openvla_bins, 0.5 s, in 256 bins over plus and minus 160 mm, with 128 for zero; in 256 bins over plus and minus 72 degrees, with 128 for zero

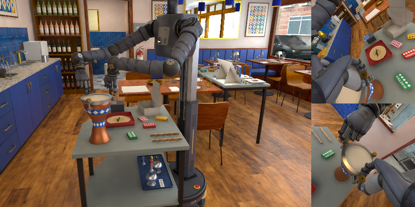R -428 -75 1475, 0 95 30, 49 26 -83, 21, tips 15 28 124, 24 64 125, 7 64 125, -10 42 59, -21 41 53. L -252 -65 1441, -1 96 29, 37 27 -89, 21, tips 16 -29 124, 24 -65 125, 6 -65 125, -9 -41 57, -21 -41 52. Base. Camera 666, 0 -95 -30

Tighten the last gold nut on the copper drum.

128 128 128 128 128 128 14 128 133 127 127 125 127 128 126 127 128 129 126 128 128 127 128 128 128 128 147 134 78 129 135 128 128 123 129 128 123 128 128 129 129 128 129 129 128 128 128
